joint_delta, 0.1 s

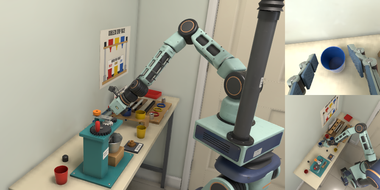R joints 7 60 43 112 -157 26 -64, 555 350 47, 50 50 -71, 70 -71 0, 66. Torso joints 365. Camera -479 879 621, 74 -57 -34, -59 -81 7

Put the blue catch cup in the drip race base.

R500500500500500500500478
